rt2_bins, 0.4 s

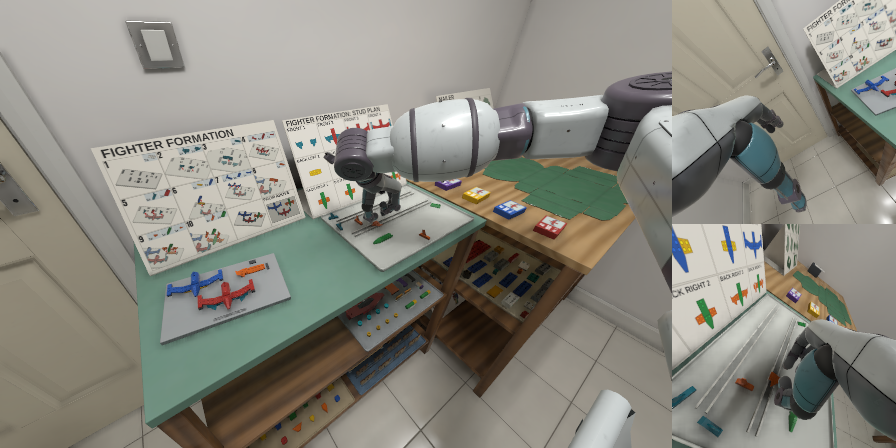R 680 -486 39, 0 -3 -100, 3 -100 3, 5, tips 24 40 133, 26 77 136, 9 55 93. L 541 346 244, 0 0 -100, -100 0 0, 119, tips 22 14 152, 30 -130 154, 6 -130 154. Base. Head -34 36. Camera 250 -49 449, 68 -45 -58, -55 -83 0

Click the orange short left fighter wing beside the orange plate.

0 132 128 125 128 128 128 244 128 128 128 128 128 128 128 128 128 128 128 128 128 128 128 0 128 128 128 128 128 128 128 128 128 128 128 128 128 128
